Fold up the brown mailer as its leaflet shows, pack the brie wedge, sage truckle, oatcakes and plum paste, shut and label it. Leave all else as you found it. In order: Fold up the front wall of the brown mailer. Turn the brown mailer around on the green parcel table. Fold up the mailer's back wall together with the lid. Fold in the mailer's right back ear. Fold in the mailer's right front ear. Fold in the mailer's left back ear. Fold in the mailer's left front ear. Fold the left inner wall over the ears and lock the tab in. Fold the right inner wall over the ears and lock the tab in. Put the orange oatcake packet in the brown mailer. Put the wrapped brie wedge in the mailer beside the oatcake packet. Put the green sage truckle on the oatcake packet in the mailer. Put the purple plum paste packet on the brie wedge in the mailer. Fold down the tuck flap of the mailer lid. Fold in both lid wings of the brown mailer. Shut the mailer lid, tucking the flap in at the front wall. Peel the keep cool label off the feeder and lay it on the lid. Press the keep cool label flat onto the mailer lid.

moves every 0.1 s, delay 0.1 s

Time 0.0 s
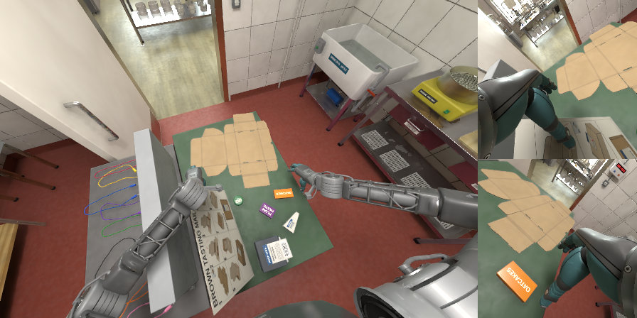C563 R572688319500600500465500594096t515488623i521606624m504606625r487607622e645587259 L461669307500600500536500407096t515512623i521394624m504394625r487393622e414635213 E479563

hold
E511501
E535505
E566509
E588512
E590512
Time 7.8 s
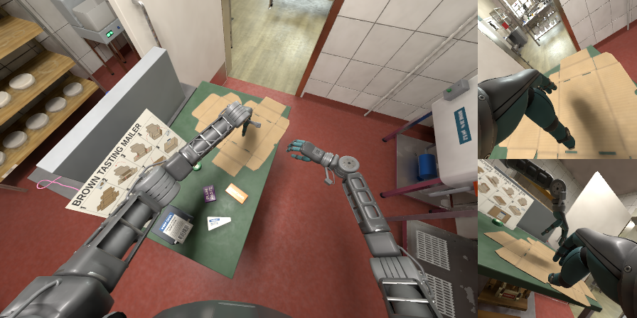C566 R564671334448577537437436545026t515527624i521567625m504567625r488568622e608633221 L510667370500600501475501403096t515512623i521394624m504394625r487393622e443615278 E505566

R500522500e500522500 L500522500e500522500
R500522500e500522500 L500522500e500522500
R500520500e501521500 L500520500e500521500
R500515500e503519499 L500515500e499520501
R500509500e503513499 L500508500e499513501
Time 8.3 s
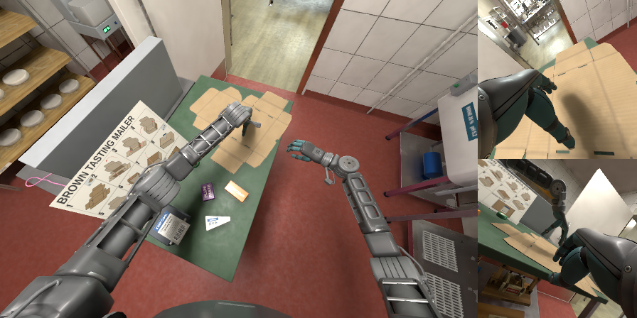C566 R564671334448577537438436545026t515527624i521567625m504567625r488568622e608633221 L510667370500600501475501403096t515512623i521394624m504394625r487393622e443615278 E505566

hold
hold
hold
hold
hold
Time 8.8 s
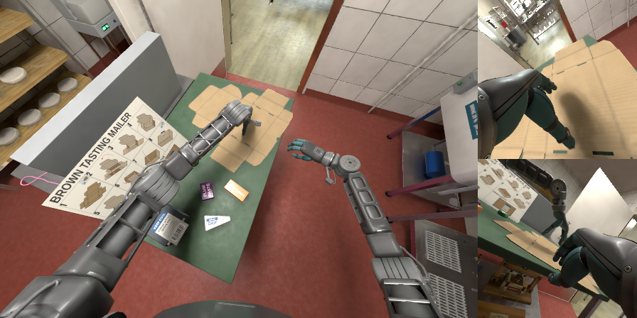C566 R564670334448577537438436545026t515527624i521567625m504567625r488568622e609633221 L510665370500600501475501403096t515512623i521394624m504394625r487393622e443615278 E505566

R500500500 L500511499
L501522498
L501528497501500500500
L502526497
L501521499
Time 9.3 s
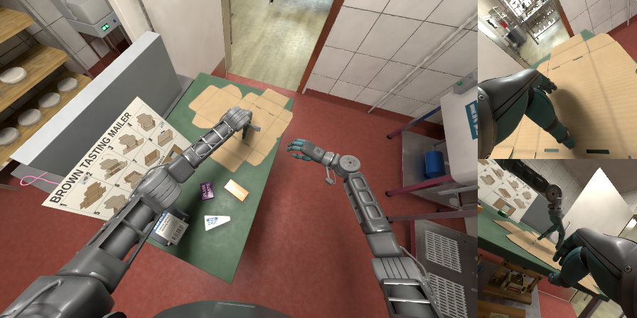C566 R564670334448577537437436545026t515527624i521567625m504567625r488568622e609633221 L510674370500600502475502403096t515512623i521394624m504394625r487393622e444617277 E505566

L501516499
hold
L499507498500500500500
hold
Lt501498501m501498500
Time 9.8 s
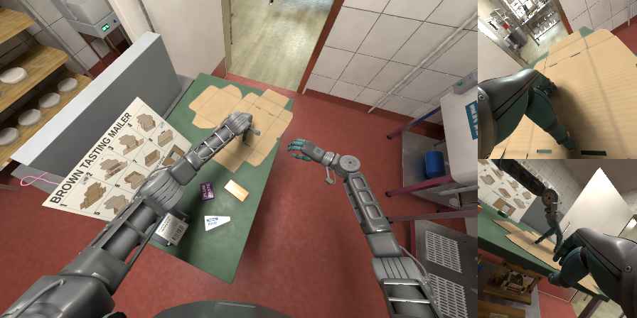C566 R564670334448577537437436545026t515527624i521567625m504567625r488568622e609633221 L510677370501600504475504403096t515514622i521394624m504395625r487393622e445618276 E505566

R500501499 Lt501497501
R499506499 L502506495m501497500
R499511499 L506506491
R498513499 L511505485t502497501m501498501
R498513499 L516505481
R499514498 L519506478t507499501
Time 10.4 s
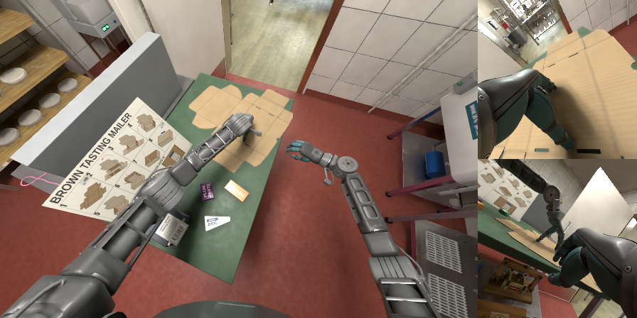C566 R563673334448577537438436545026t515527624i521567625m504567625r488568622e608634221 L512677368500600503475503403096t510511623i521394624m504391625r487393622e446619275 E505566

R499514498500501500500 L519506478t508500501m500503501
R499511498 L519506478t509501501
R499508498 L518506479t511502500m500504500
R501504498 L513506484t512503500
R501502499 Lm501504500
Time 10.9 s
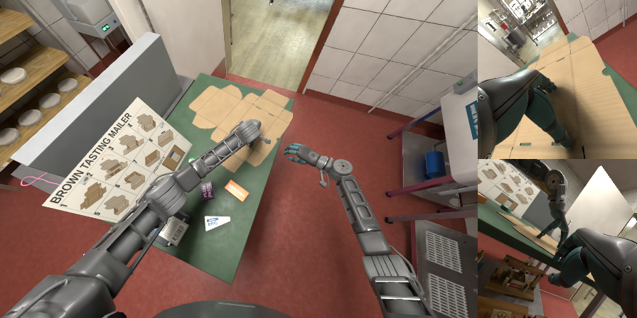C566 R562679334448577538438436545026t515527624i521567625m504567625r488568622e605636222 L521677359500600503474503403096t511510623i521394624m504392626r487393622e448622272 E505566

Lt510502500
Lt510502500
Lt510502500
hold
R501501497 Lm500503501
hold
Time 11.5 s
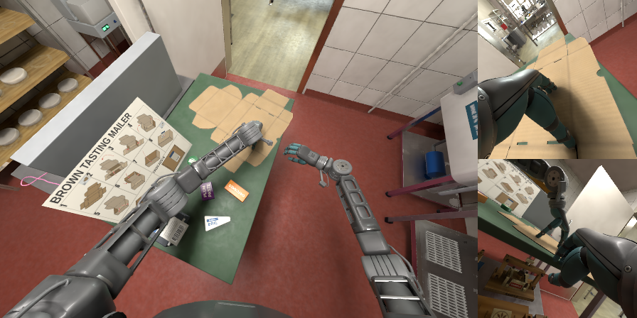C566 R562679334448577538438436545026t515527624i521567625m504567625r488568622e604636222 L522677358500600503474503403096t515512623i521394624m504393625r487393622e448622272 E505566

hold
R501500498
Lm501504501
hold
R501501499 L495497498
R502501500 L483481501499499501500t506500500e481497505
R502500502 L466474508500498502500t502500500m500501500e472495507
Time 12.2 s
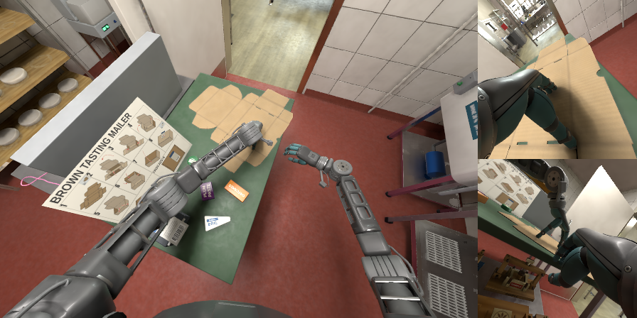C566 R563679334448577538438436545026t515527624i521567625m504567625r488568622e604636222 L521677358501600503474503403096t520513623i521394624m505395626r487393622e447623272 E505566

R501499504 L452480515500497503500t494499500m499498499e468495506
R501499504 L445494517499497504500t493499500m499497499
R501502502 L444499515499497505500
R502501503 L444499516499496505500
R502500504 L444499517499496505500
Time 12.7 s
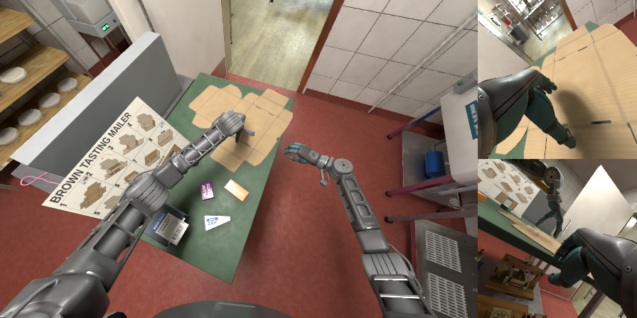C566 R564679335448577537438436545026t515527624i521567625m504567625r488568622e604636223 L498670364495600502479501402096t516512623i521394624m504394625r487393622e432621274 E505566

R502499504 L443500517499496505500
R501500503 L444500515499497505500
R501501502 L443500516500497505500
R502501503 L444499517500497505500e478490501
R502500503 L444499516499496505500e480489502
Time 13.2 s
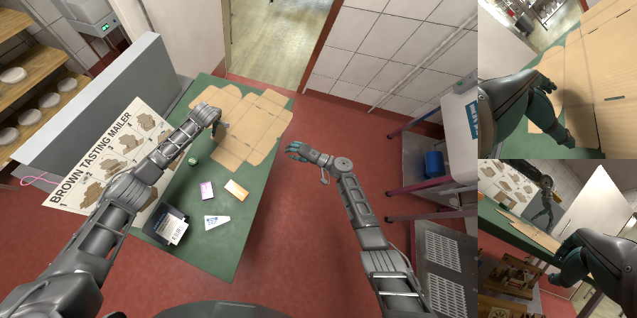C566 R564679337448577538438436545026t515527624i521567625m504567625r488568622e604635225 L469669372486599500485498401096t515512623i521394624m504394625r487393622e420618273 E505566

R502499504 L444499516499496505500e483489502
R502500503 L445503516499497505500
R502500503 L447507516500497505500
R501500503 L460515512500497504500
R502500503 L479524505
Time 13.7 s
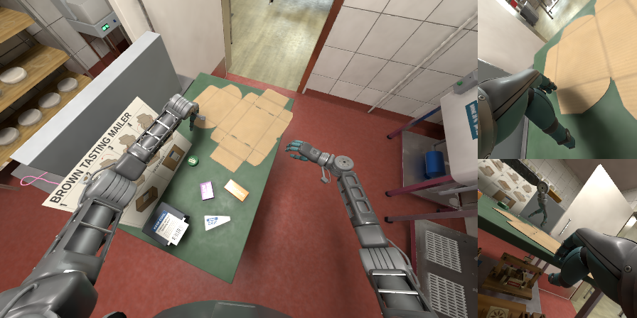C566 R565680338448577537438436545026t515527624i521567625m504567625r488568622e603635227 L440670380477597497491495401096t515512623i521394624m504394625r487393622e412613274 E505566

R502501503 L497522501
R503500503 L507513498
R501500503 L513503498
R501500503 L519502496
R502500503 L524502495
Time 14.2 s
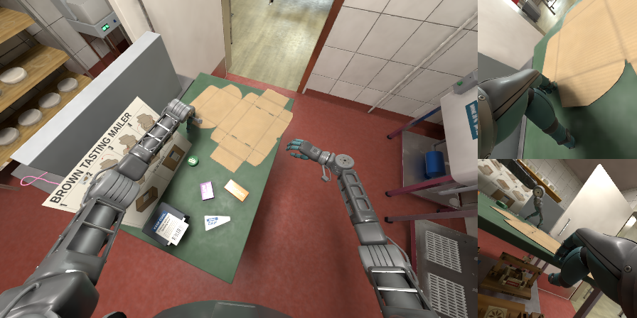C566 R566680340448577538438436545026t515527624i521567625m504567625r488568622e603635229 L436677381475597497493495400096t515512623i520394624m503394625r487393622e414614274 E505566

R503500503 L525502495
R503500503 L525501495i502501500
R502500502 L524501495i503501500
R502500502 L522501496m501500501
R502500502 L519501496
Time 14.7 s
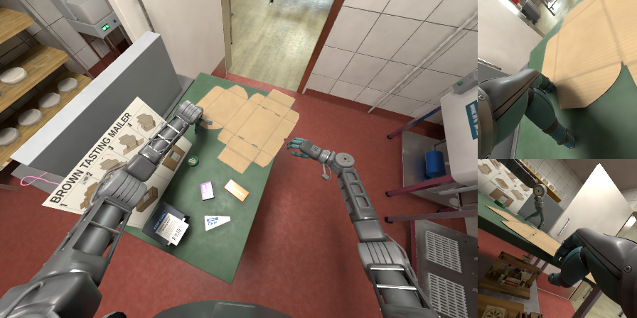C566 R567679342448577538438436545026t515527624i521567625m504567625r488568622e602634231 L447677379475597497493496400096t515512623i520394624m503393625r487393622e419616275 E505566

L512502497i503502501
R501500500 L507502498i502502501m501501500
Li502502501
Li502501500m501502500
hold
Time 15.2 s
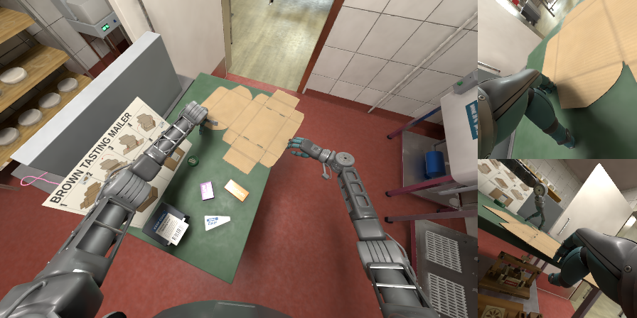C566 R567680342448577538438436545026t515527624i521567625m504567625r488568622e602634231 L452677379475597498493496400096t515512623i521395624m504393625r487393622e421616275 E505566

Lm501501500
Li502504502
R500500500 Li502506502
R500500501
hold
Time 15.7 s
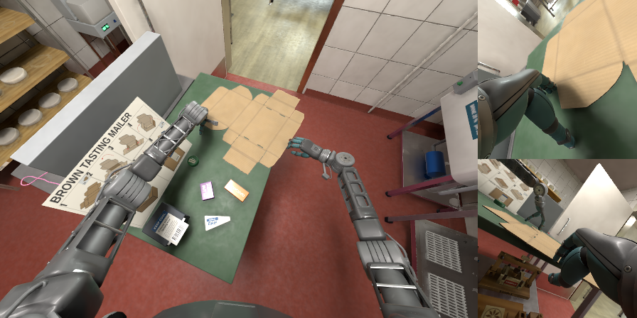C566 R567679342448577538438436545026t515527624i521567625m504567625r488568622e602634231 L452677379476597498493496400096t515512623i521395624m505394625r487393622e421616275 E505566

Li502506502m499500500
Li502506502
Li502507502
Li502508502
hold
Li501508502
Li501509502
hold
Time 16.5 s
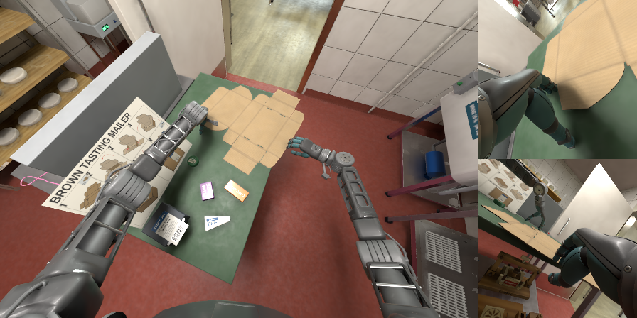C566 R567679343448577538438436545026t515527624i521567625m504567625r488568622e602634232 L452677379476597498493496400096t515512623i521399625m504394625r487393622e421616275 E505566

Li501509502
Li501509502
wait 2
Rm500501500
Li500508502
hold
Li500507501
Li501506501
Li501505501
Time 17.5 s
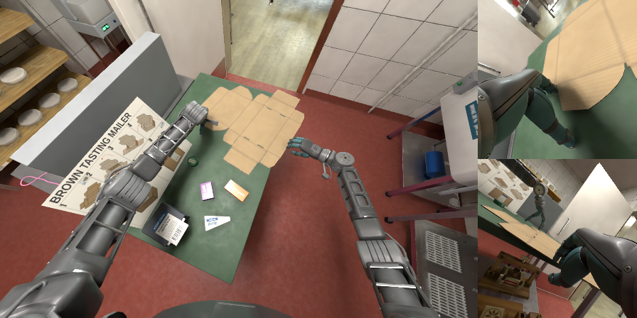C566 R567679343448577538438436545026t515526624i521567625m504567625r488568622e602634232 L453677379476597498493497400096t516512623i521402626m504394625r487393622e421616275 E505566

hold
Li501504501
hold
Li501504501
Li501503501
R499501500 L501495497i501503500
R498502503 L506477497498501499500
R495503506 L518467496499502497500i501501500e495492504
R493503508 L536476494500503496500i500494499e504496504
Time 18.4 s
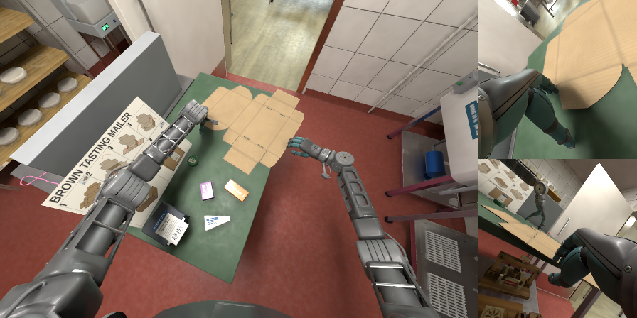C566 R567680343448577538438436545026t515526624i521567625m504567625r488568622e601634233 L453674378476597497492495400096t516512623i521405627m504394625r487393622e420616276 E505566

R492502508 L551492490500504495500i500491498e515502502
R492502506 L559500487500504494500i500492498e523505501
R492502506 L558500487501504494500
R490502507 L556499488501504495500
R489502506m499503502 L556499488501504494500
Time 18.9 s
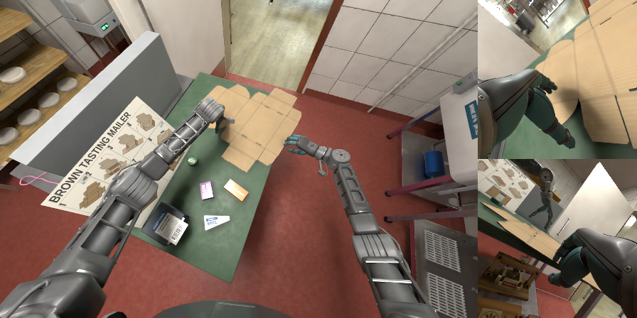C566 R564680347448576538438435545025t515526624i521567625m504565624r488568622e599633236 L478668374485599499486497401096t516512623i522394624m504394625r487393622e427616277 E505566

R490502505 L557500487500504494500
R490502505m500504502 L557501487500503494500
R489503506 L556500488501504494500
R488503507m500506503 L553504490501504494500e530497500
R488503506m499507504 L547514490501503495500e530496499
